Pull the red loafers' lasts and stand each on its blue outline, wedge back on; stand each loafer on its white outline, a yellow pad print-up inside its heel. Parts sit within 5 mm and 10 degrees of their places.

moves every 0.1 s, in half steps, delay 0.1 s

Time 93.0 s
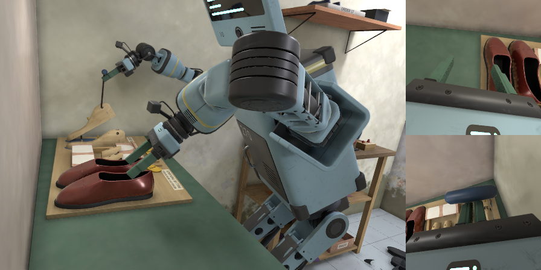C515 R401537560429560464460508591005e501532615 L465570414431569480472500596078e525505359

R540552517 L516486449503506490500e572532452
R535548517 L512492471502504494500e542524474
R528544513
R520530507 L500498497
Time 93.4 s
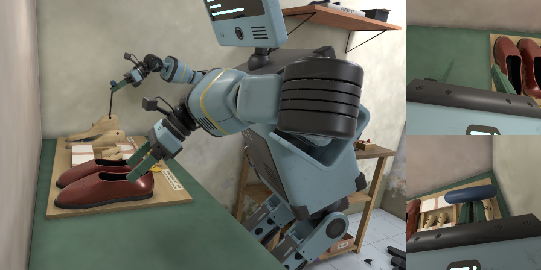C515 R409548563429560463460508591005e512532622 L468567404435575484476499597078e542511348

R514522505
R508510503
R503502502
hold
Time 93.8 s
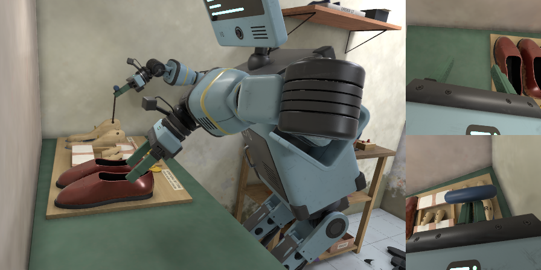C515 R411552564429560463460508591005e516532623 L468567404435575484476499597078e542511347

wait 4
R502498501
hold
hold
hold
R501502498502494501500
R504504498502490501500
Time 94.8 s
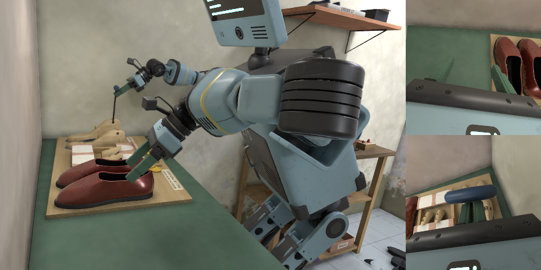C515 R412552564429560463459508591005e516532623 L468567404435574484476499597078e542511347

R506510499500490500500
R506514502500492500500
R508518503500494503500
R509518502
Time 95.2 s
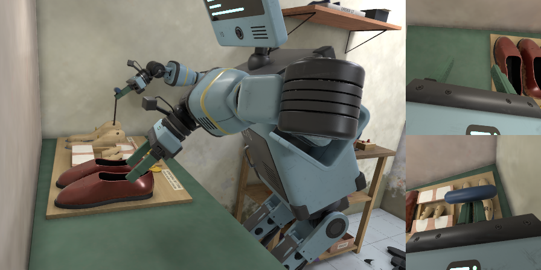C515 R413555564431560458453507588005e518532624 L468567404435574484476499597078e542511347

R509518502500500500500
R504518501
R502514501
R502508501
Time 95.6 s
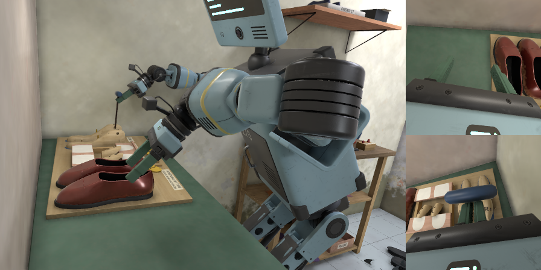C515 R414558564431560458453507588005e519532624 L468567404435574484476499597078e542511347

hold
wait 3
R501498498
R502498494
R505498486
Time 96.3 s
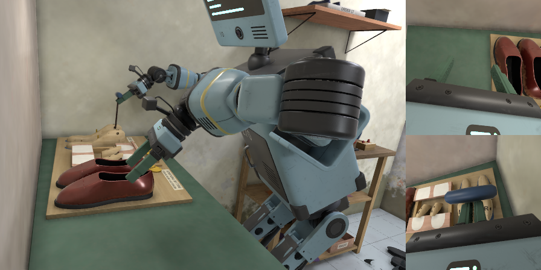C515 R414559565431560459453507588005e519532625 L468567404435574484476499597078e542511347

R509500479
R512502471
R513502470
R512500474
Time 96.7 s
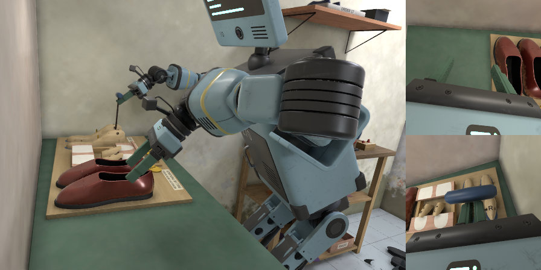C515 R416559560431560459453507588005e519532624 L468567404435574484476499597078e542511347

R509498479
R508498483
R504492491
R502482497
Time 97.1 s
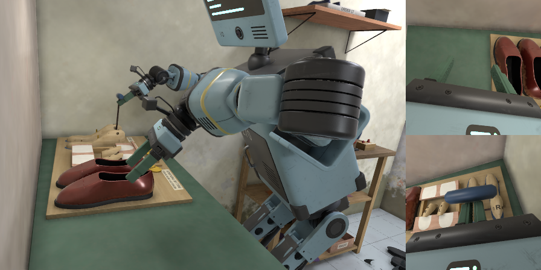C515 R418559556432560458453507588005e518532624 L468567404435574484476499597078e542511347

R500470500
R500464500
R500468500
R500476500
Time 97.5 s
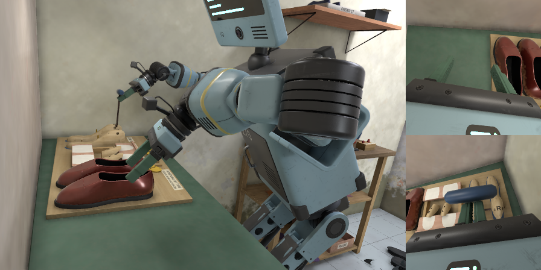C515 R418554555432560459453507588005e517532624 L468567404435574484476499597078e542511347

R500486500
hold
hold
hold
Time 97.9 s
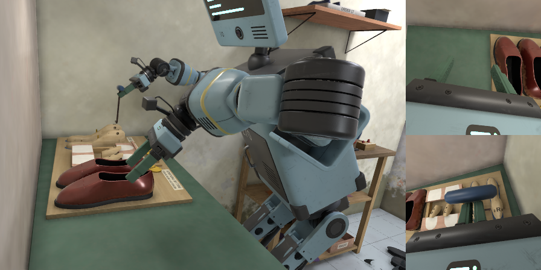C515 R418550555432560459453507588005e517532624 L468567404435574484476499597078e542511347

R506504499504490495500
R511508498510480487500
R520516497516468479500
R530528497521458473500
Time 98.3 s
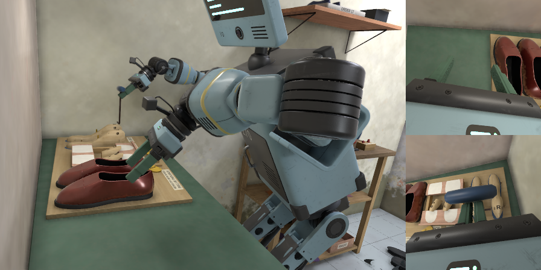C515 R420551555440566455445506583005e516532623 L468567404435574484476499597078e542511347

R534538498527452471500
R536546499532448471500
R536550502537446475500e449502474
R538552506540444477500
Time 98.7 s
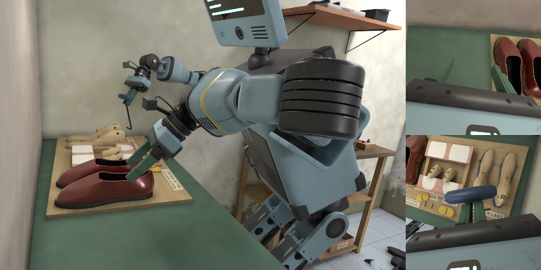C515 R427560555472585455420505559005e507534619 L468567404435574484475499597078e542511347

R537550508542444481500
R534550508544444485500
R530546510544446491500
R529544512545446494500
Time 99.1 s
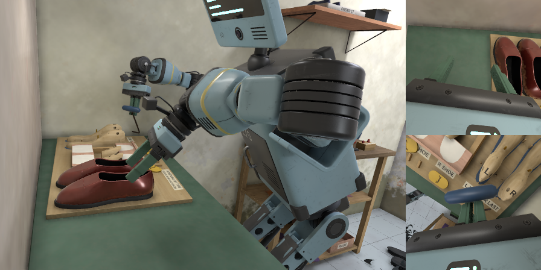C515 R435571557497598478403502522005e498535614 L468567404435574484476499597078e542512347

R524542511543448500500
R522544511540448503500
R522544511542448507500
R518544509540450510500
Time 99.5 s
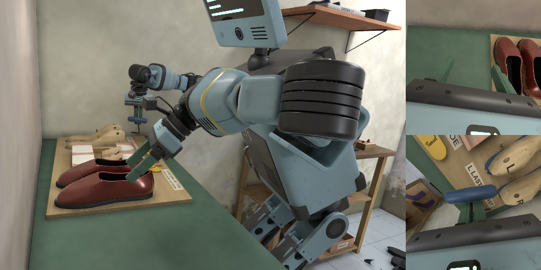C515 R440580559499600509401501484005e493537610 L468567404435574484476499597078e542512347

R514544505530462510500
R512548501520474507500
R508552496510486503500
R504554491
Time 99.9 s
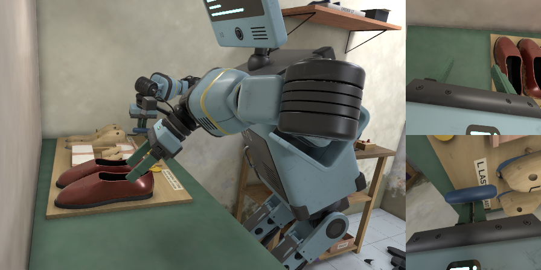C515 R443590560488595528409500459005e493539609 L468567404435574484476499597078e542512347

R503550490
R504548491e498510496
R504534495
R501520498
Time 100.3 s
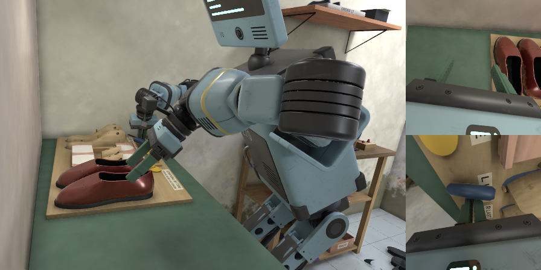C515 R444601558487595529409500459005e492543608 L468567404435574484476499597078e542511347

R500514500
R500508500498500499514
hold
hold
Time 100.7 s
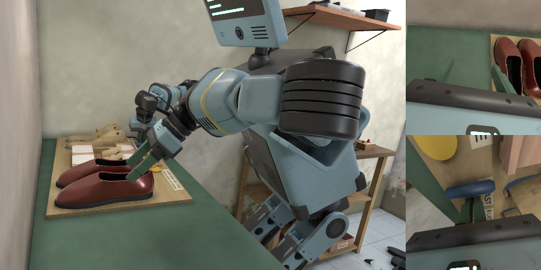C515 R444602558488595529409501459012e492543607 L468567404435575484476499597078e542511347

R499498502499500502500
hold
hold
hold
R501490498
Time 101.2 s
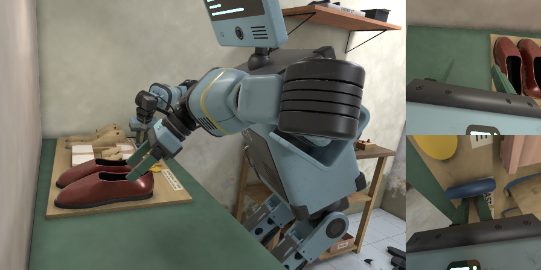C515 R444602558487595528409500459019e492543608 L468567404435574484476499597078e542511347

R501478498
R501462496
R502450491497504498536
R499450479491516496500
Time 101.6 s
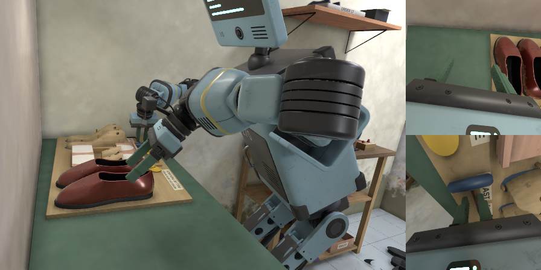C515 R444597558488595528409500459019e492542608 L468567404435574484476499597078e542511347

R494458465484528495500
R491474453476540495500
R488486446469548494500
R485492444468552496500
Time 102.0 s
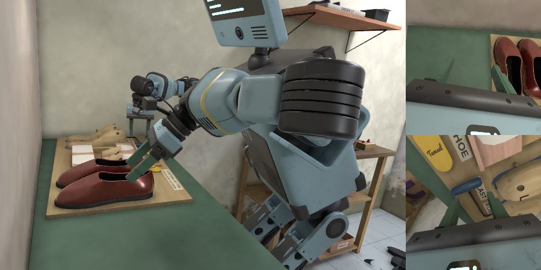C515 R443589550496599516402500481055e488541605 L468567404435574484476499597078e542511347

R482492441467554500500
R482494441468552503500e495504494
R481496443468552506500e500502500
R478496443467552510500
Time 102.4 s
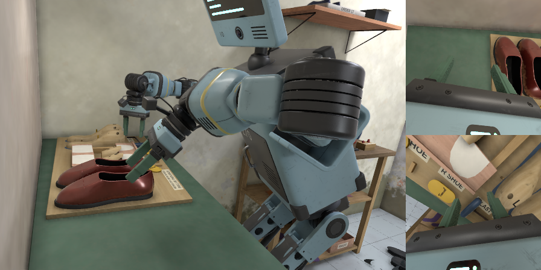C515 R439587537498600493402500520055e486542602 L468567404435574484476499597078e542511347

R477494445469552514500
R474492445471552515500
R474494445471552518500
R472496444473554522500
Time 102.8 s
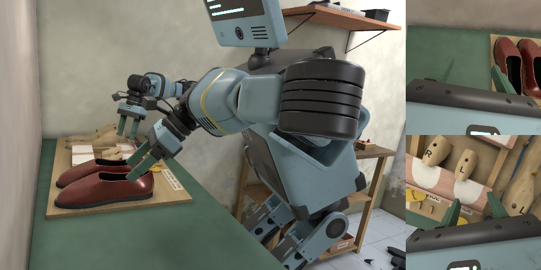C515 R434586525482595474417500556055e486544603 L468567404435574484476499597078e542511347

R471496445475556526500
R471504448478554526500
R475512456482548524500
R484516468488536519500
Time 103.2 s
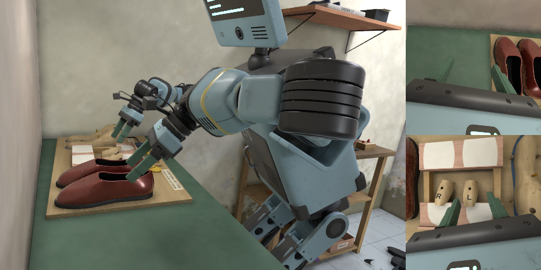C515 R428586514455585471446500584055e485549600 L468567404435574484476499597078e542511347

R489512482492524514500
R494508491
hold
R499500502500500500500
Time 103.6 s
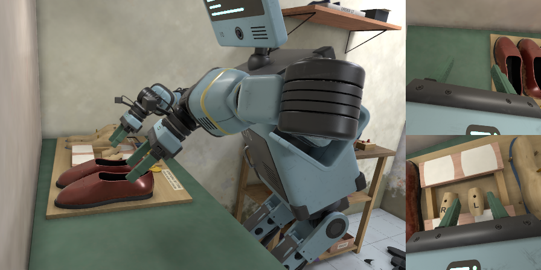C515 R426588510444579474458500591055e483554596 L468567404435574484476499597078e542511347

R499500502
hold
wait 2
R500502500
hold
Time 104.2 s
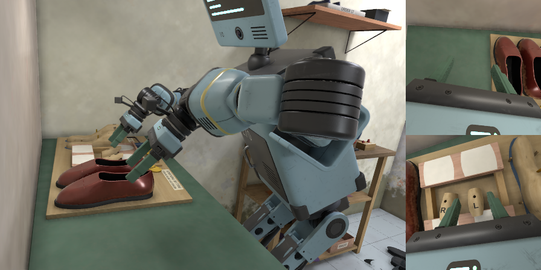C515 R426588510444579474458500591055e483554596 L468567404435574484476499597078e542511347

hold
hold
R498506499
R496512499
R494522498e500502500
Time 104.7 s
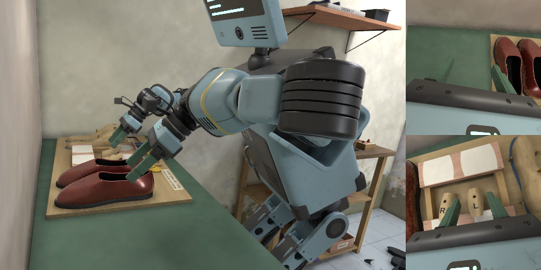C515 R426590510444579474458500591055e483554596 L468567404435574484476499597078e542511347

R491528498500498500500
R490530497
R491532496
R492530497
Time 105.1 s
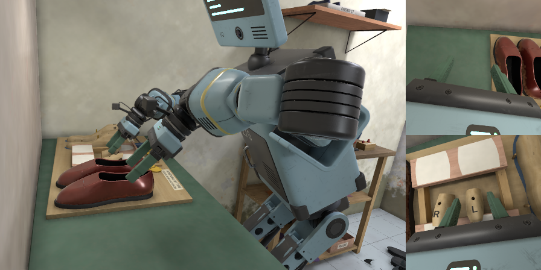C515 R424595509445579474458500591055e483555595 L468567404435574484476499597078e542511347

R492526497
R495518496
R497512498
R497506500
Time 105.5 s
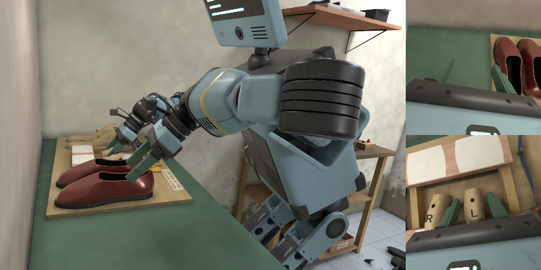C515 R422600509445579474458500591055e483558594 L468567404435574484476499597078e542511347

hold
hold
R500500500500500500496
hold
R500500500500500500496
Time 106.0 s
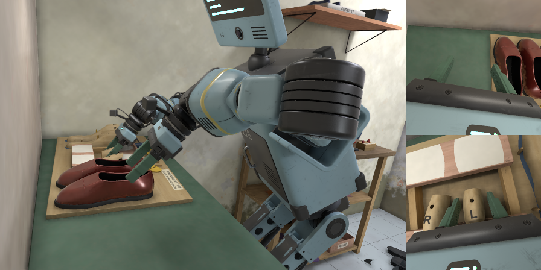C515 R422601509445579474458500591051e483558594 L468567404435574484476499597078e542511347

R500500500500500500496
hold
R500500500500500500496
hold
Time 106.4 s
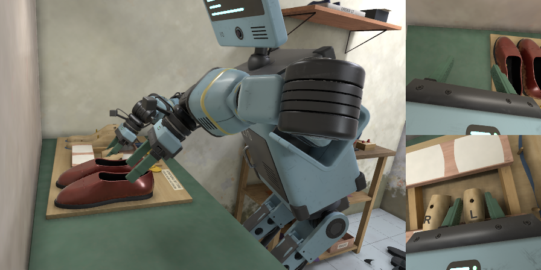C515 R422601509445579474458500591043e483558594 L468567404435574484476499597078e542511347

R500500500500500500496
hold
R500500500500500500496
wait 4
R500492500
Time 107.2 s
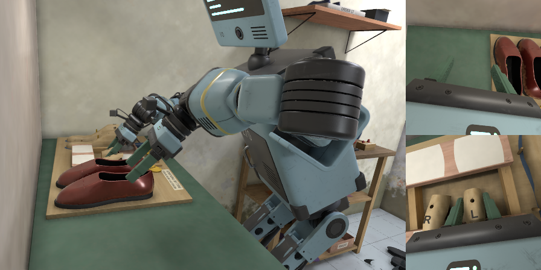C515 R422601509445579474458500591040e483558594 L468567404435574484476499597078e542511347

R499482502
R493468512
R485458524
R472450544501502496500
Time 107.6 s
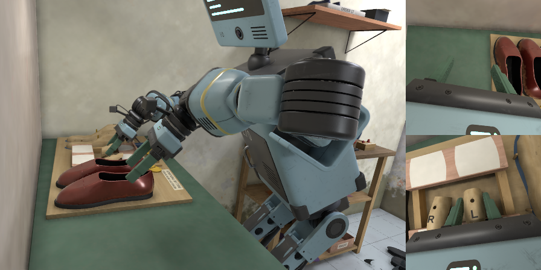C515 R421596510445579474458500591040e483557595 L468567404435574484476499597078e542511347

R461450558502502494500
R457456563502502494500
R461464558504502495500e505468516
R472474544502500497500
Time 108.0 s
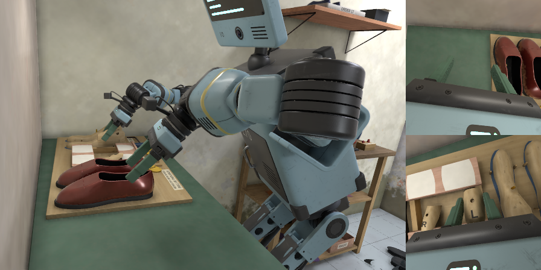C515 R413586522447582476459501591040e485551599 L468567404435574484476499597078e542511347

R482484527
R493492512
R496496505
hold
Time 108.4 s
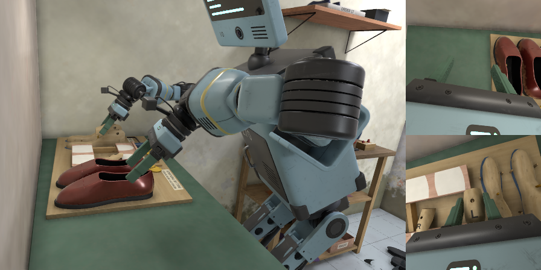C515 R410583527448582476459500591040e485547601 L468567404435574484476499597078e542511347

hold
R496504505
R491506516
R483510530501502498500
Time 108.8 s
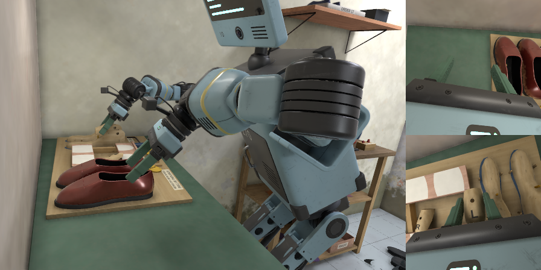C515 R409584528448582476459500591040e486547601 L468567404435574484476499597078e542511347

R477512537
R474516538
R475516536502500501500
R481516528
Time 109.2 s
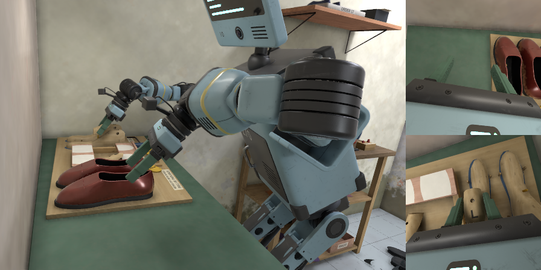C515 R404587535449583477460500591040e487547602 L468567404435574484476499597078e542511347

R487516520
R494518511
R499518502
R500516500
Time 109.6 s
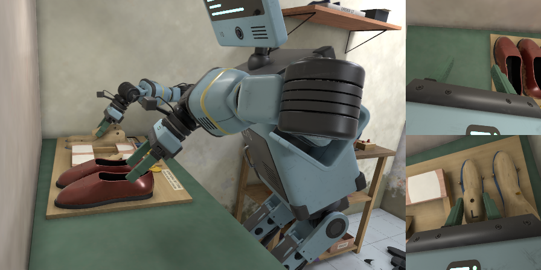C515 R401590539448583477459499591040e488548603 L468567404435574484476499597078e542511347

R500514500
R500514500
R500512500
R500510500
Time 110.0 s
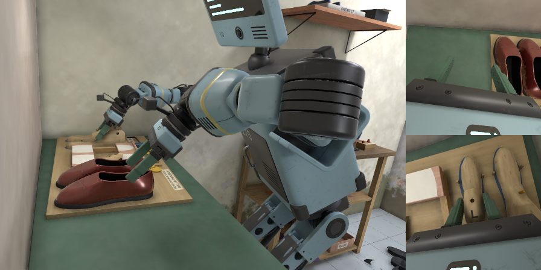C515 R401593539448583478459499591040e488550602 L468567404435574484476499597078e542511347

R500506500
hold
hold
R501500498500500500515
hold
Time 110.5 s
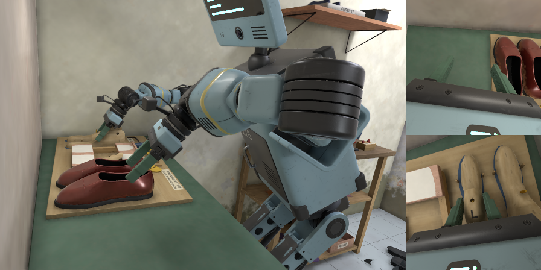C515 R401595539448583478460499591040e488550602 L468567404435574484476499597078e542511347

hold
hold
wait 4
R499490502
R500476500
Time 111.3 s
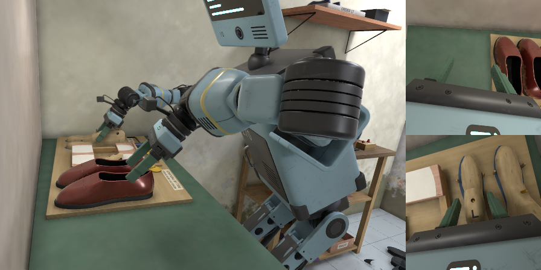C515 R402595539448583478459499591055e488550602 L468567404435574484476499597078e542511347

R502456497
R506442492500502500500
R515442476500504500500
R528456456500504500500e486484489
